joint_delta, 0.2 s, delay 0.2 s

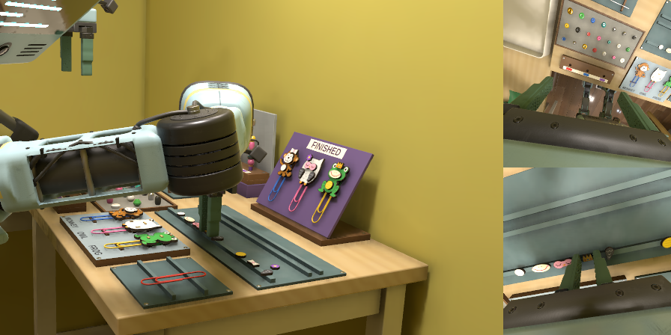R joints 142 42 -95 104 -79 91 -113, 528 -196 13, 1 1 -100, -10 -99 -1, 21. L joints 168 38 -84 96 128 -115 68, 425 193 264, 0 0 -100, 0 -100 0, 110. Torso joints 237. Base. Camera -38 -1115 346, 57 80 -20, 82 -57 5

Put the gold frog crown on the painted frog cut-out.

R500500500500500500500491 B500500500
